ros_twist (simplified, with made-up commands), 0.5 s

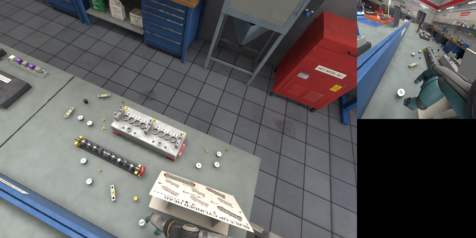R 706 106 152, 14 36 -92, 91 -41 -2, 26, tips 13 12 105, 13 66 106, 5 37 62. Base. Camera 704 43 990, 11 -47 -87, -91 -41 10

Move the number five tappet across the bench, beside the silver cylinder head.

twist: {linear: {x: 0.066, y: 0.003, z: -0.156}, angular: {x: 0.20, y: -0.14, z: -0.43}}
gripper: {position: 0.026}
thumb: {thumb_x: 0.000, thumb_y: 0.000, thumb_z: 0.000}
index: {index_x: 0.000, index_y: 0.000, index_z: 0.000}
middle: {middle_x: 0.000, middle_y: 0.000, middle_z: 0.000}
cmd_vel: {linear: {x: 0.000, y: 0.000}, angular: {z: 0.000}}
